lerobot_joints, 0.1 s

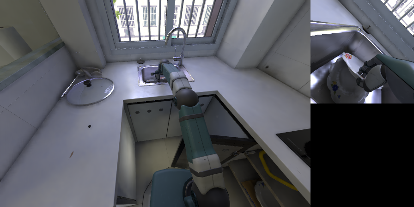R joints -16 54 44 42 0, 802 234 753, 5 1 -100, 96 29 5, 3, tips 15 39 121, 23 56 123, 7 58 123. Torso joints 319. Base. Head 6 46. Camera 21 181 1272, 69 7 -72, 10 -100 0
{"j1.pos": -16.4, "j2.pos": 54.3, "j3.pos": 44.1, "j4.pos": 41.8, "j5.pos": -0.3, "grip.pos": 3, "thumb_x.pos": 15.4, "thumb_y.pos": 39.4, "thumb_z.pos": 120.9, "index_x.pos": 23.3, "index_y.pos": 56.4, "index_z.pos": 123.4, "middle_x.pos": 6.5, "middle_y.pos": 57.7, "middle_z.pos": 123.2, "t1.pos": 319.3, "forward.pos": 0.0, "left.pos": 0.0, "turn_left.pos": 0.0, "pan.pos": 5.7, "tilt.pos": 45.8}

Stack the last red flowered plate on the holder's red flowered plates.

{"j1.pos": -16.4, "j2.pos": 52.5, "j3.pos": 46.2, "j4.pos": 39.4, "j5.pos": -0.3, "grip.pos": 0, "thumb_x.pos": 16.4, "thumb_y.pos": 50.4, "thumb_z.pos": 117.9, "index_x.pos": 21.4, "index_y.pos": 46.4, "index_z.pos": 120.4, "middle_x.pos": 5.5, "middle_y.pos": 47.7, "middle_z.pos": 119.2, "t1.pos": 319.3, "forward.pos": 0.0, "left.pos": 0.0, "turn_left.pos": 0.0, "pan.pos": 5.5, "tilt.pos": 45.9}
